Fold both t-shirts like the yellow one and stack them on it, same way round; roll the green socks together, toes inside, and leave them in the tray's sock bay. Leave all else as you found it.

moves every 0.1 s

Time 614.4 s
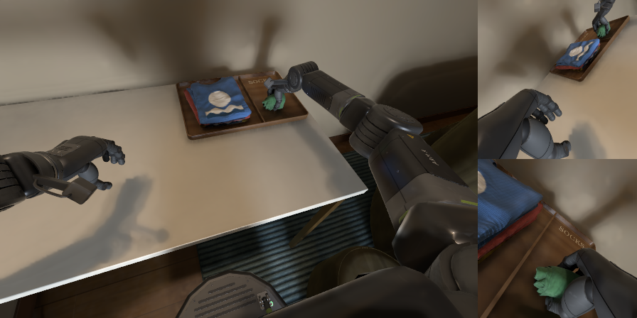C553 R544629420499600504472496596028t515525624i521567625m504569625r488563621l472565609e587573325 L438596312502598518488519402043t515482625i521424625m504424626r487424622l472421609e378550234 E483549

R500502505501500501500t500497500m500503500r500509500
R500502505t500492500i500509500m500508500r500511500l500513500
R501502505t500498500i500503500m500502500r500505500l501505500
R500501505t500494500i500507500m500506500r500508500l501508500
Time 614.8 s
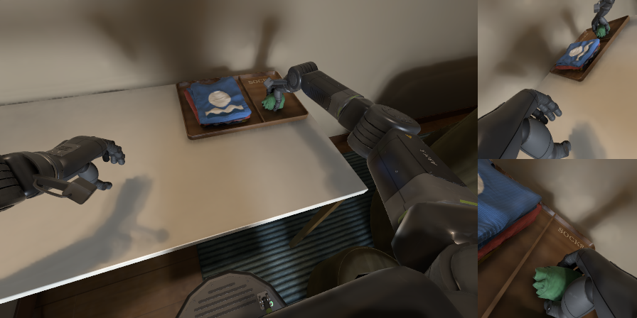C553 R544629421498600505472495596042t515519624i521575625m504575625r487575622l472578610e587574325 L438596312502598518488518402043t515482625i521424625m504424626r487424622l472421609e378550234 E483549

R500501505500499500500t500498500i500502500m500502500r500503500l500502500
R500501505t500493500i500507500m500507500r500508500l500506500
R500502505t500498500i500502500m500502500r500502500l500501500
R500502505500500501500t500493500i500506500m500507500r500506500l500506500
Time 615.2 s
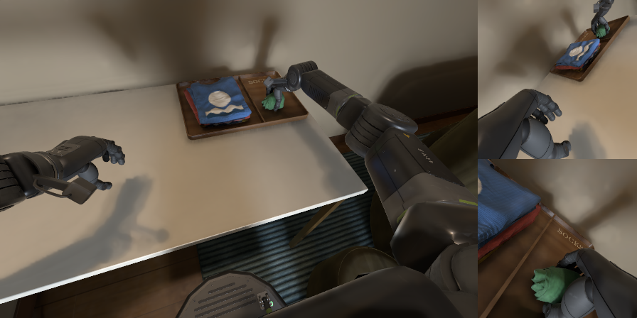C553 R544628422499600506472494596052t515514624i521581625m504580625r487581622l472583610e585573326 L438596312502598518488519402043t515482625i521424625m504424626r487424622l472421609e378550234 E483549

R499502505t500498500i500502500m500502500r500501500l500502500
R500501505501500500500t500493500i500507500m500507500r500507500l500507499
R500501505t500494500l501503500
hold
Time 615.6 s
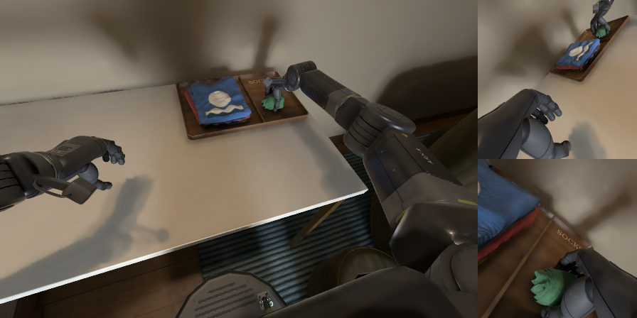C553 R543628423498600507472493596064t514507624i521587625m504587625r487587622l472590609e585573326 L438596312502598518488519402043t515482625i521424625m504424626r487424622l472421609e378550234 E483549

Rl500501500
hold
hold
hold
hold
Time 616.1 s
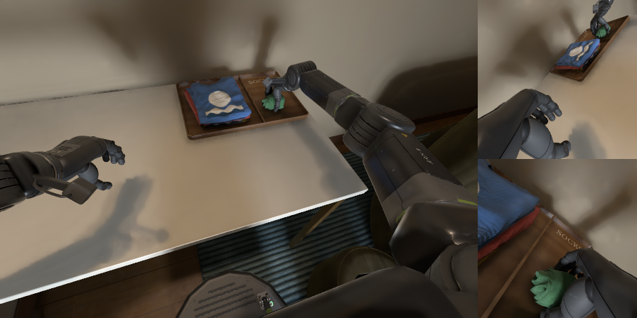C553 R543628423498600507472493596068t514505624i521588625m504588625r487589622l472590609e584573326 L438596312502598518488519402043t515482625i521424625m504424626r487424622l472421609e378550234 E483549

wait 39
R501499502t501498500i500503500m500503500r500503500l500503499
R501495501l500502499
R501493501t500496500i500504500m500504500r500504500l500503499
R501493500t500498500i500502500m500502500r500502500
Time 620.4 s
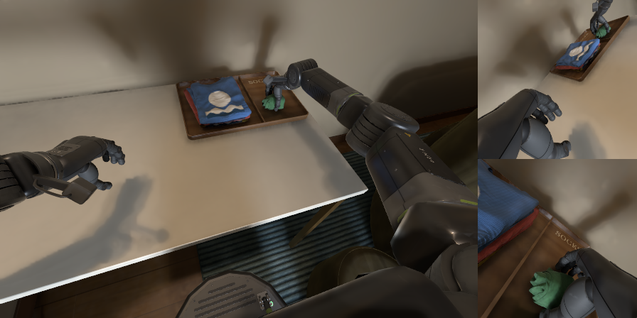C553 R543626423498600507472493596073t515503624i521591625m504591625r487592622l472593608e586573326 L438596312502598518488519402043t515482625i521424625m504424626r487424622l472421609e378550234 E483549

R501492500t500498500i500502500m500502500r500502500l500502499
R502490501
R502489501t500499500
R502489501500500501500t500499500
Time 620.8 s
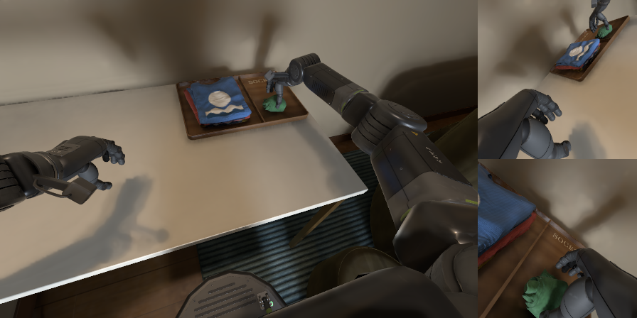C553 R544622422499600507472493596077t515501624i521593625m504593625r487593622l473591608e588571326 L438596312502598518488519402043t515482625i521424625m504424626r487424622l472421609e378550234 E483549

R502489501
R502489501501499501500
R502489500
R503489499
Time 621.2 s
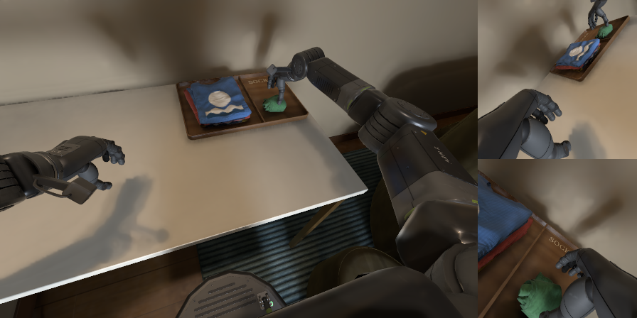C553 R544617422498600509472491596077t515500624i521593625m504593625r487593622l473591608e591569325 L438596312502598518488518402043t515482625i521424625m504424626r487424622l472421609e378550234 E483549

R504490499500499501500
R505490498e503488502
R505491497501499500500
R506491497501499500500
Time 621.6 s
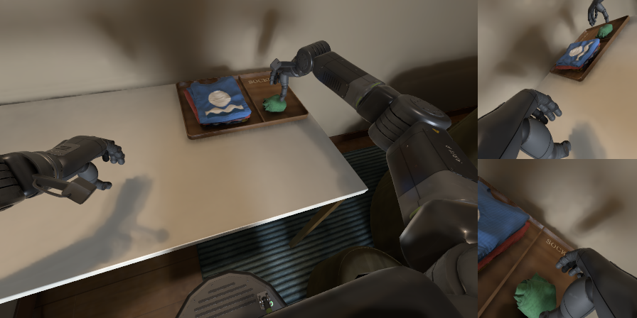C553 R546611420497599510472490595077t515500624i521593625m504593625r487593622l473591608e596567324 L438596312502598518488518402043t515482625i521424625m504424626r487424622l472421609e378550233 E483549

R505493497501498501500
R505494498
R504495498500498501500
R505496498
